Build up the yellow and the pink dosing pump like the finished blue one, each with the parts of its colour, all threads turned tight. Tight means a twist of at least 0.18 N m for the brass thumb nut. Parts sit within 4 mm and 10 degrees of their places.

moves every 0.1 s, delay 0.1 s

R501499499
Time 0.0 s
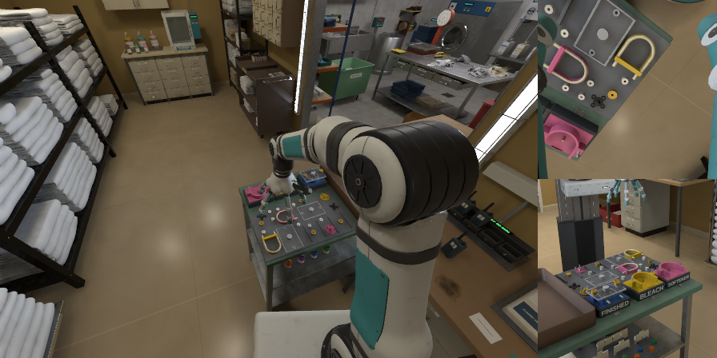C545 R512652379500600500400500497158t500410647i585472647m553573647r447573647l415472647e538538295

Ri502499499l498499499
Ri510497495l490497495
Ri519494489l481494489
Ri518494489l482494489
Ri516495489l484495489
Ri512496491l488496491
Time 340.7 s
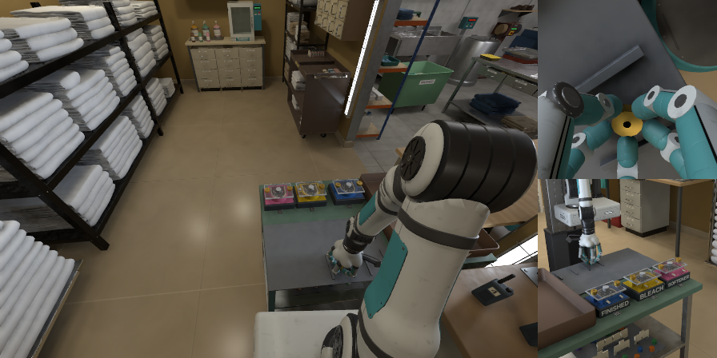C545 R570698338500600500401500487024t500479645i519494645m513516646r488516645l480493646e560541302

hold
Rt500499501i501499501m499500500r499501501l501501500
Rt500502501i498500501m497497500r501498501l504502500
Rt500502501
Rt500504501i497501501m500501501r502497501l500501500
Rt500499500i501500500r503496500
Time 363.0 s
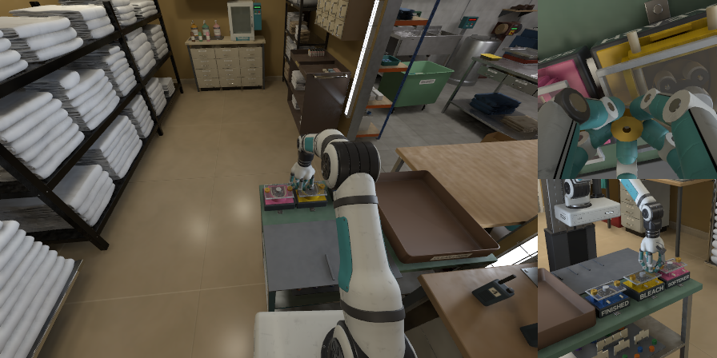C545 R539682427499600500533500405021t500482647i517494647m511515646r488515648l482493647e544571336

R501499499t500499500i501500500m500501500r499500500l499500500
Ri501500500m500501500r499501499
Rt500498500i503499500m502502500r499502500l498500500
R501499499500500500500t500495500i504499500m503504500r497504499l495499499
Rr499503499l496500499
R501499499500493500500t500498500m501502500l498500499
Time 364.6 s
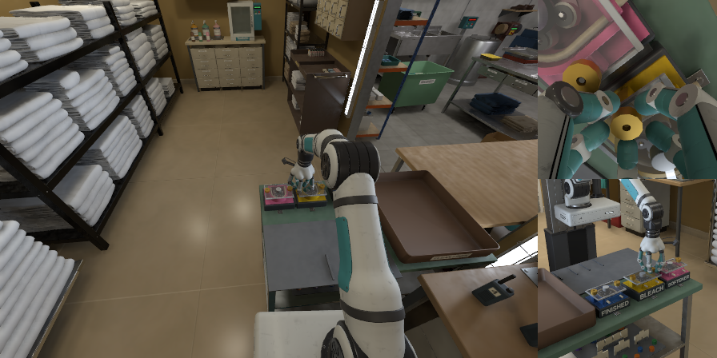C545 R539682427500600500597500526031t500476647i522493647m514519646r486519647l478493647e544571336

R501499499500449500500
R501499499500448500500
R501499499500448501500
R501499499500449501500
R501499499500449500500
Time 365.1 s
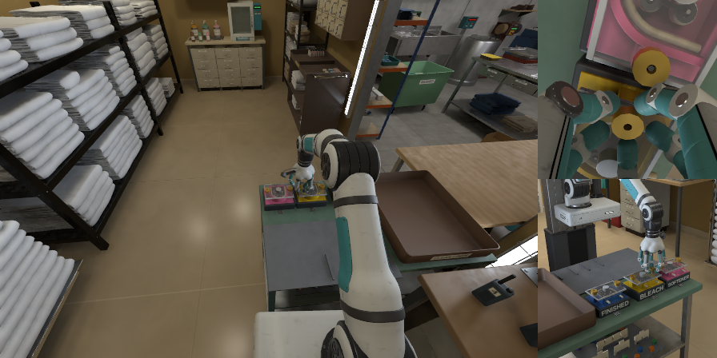C545 R539682427500600500531500595031t500476647i522493647m514519646r486519647l478493647e544571336

R501499499500448500500
R501499499500448500500
R501499499500449500500
R501499499500449500500
R500499499500448500500
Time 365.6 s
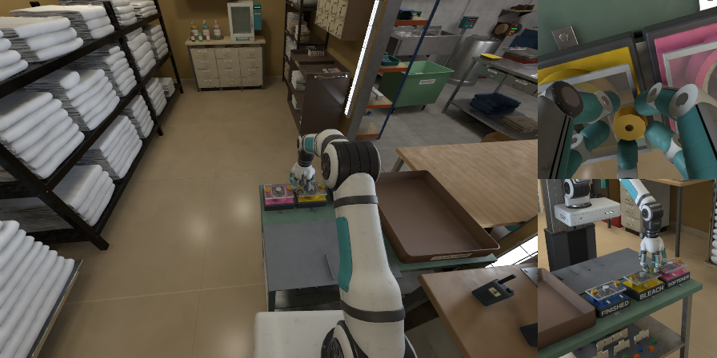C545 R539682427500600500446500584031t500476647i522493647m514519646r486519647l478493647e544571336

R501499499501448500500
R501499499500449500500
R501499499500449500500
R500499499500448500500
R501499499500448500500
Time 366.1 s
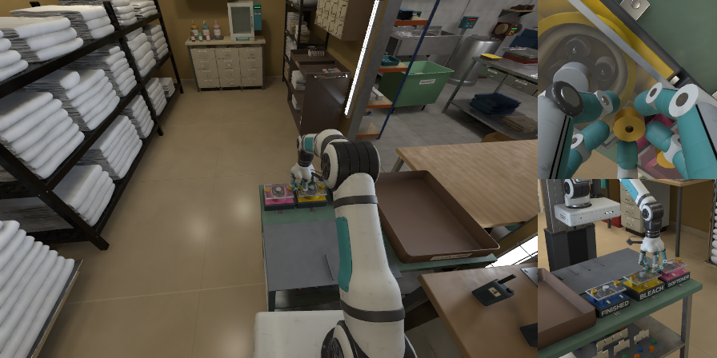C545 R539682427500600500400500490031t500476647i522493647m514519646r486519647l478493647e544571336

R501499499500449500500
R501499499500449500500
R501499499500448501500
R501499498500452501500t500504500i497501500m499498501r502499501l503501500
R501499498501462500500t500506500i495501500m498497500r503496500l505502500
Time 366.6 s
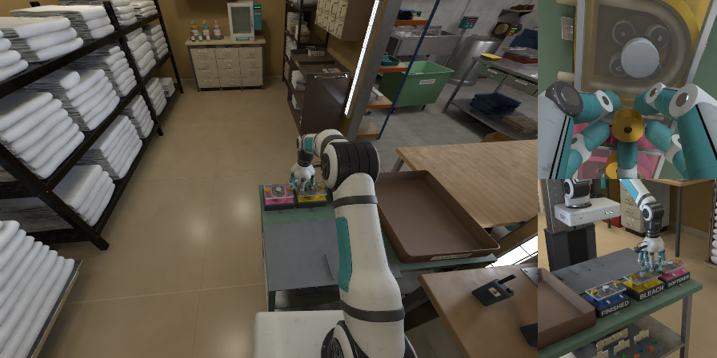C545 R539682427500600499453499412031t500477647i522493647m514519646r486519646l478493647e544571336

R501499499501478500500t500506500m497496500l505502500
R501498499500503500500t500506500i495502500m497496500r503495500
R501499499500525500500t500501499i495502499m497496500r500499499l500500499
R501499499500540500500i499500499m497496500r500499499
R501499499500549500500t500505498i495502498m498497498r503495498l506501498
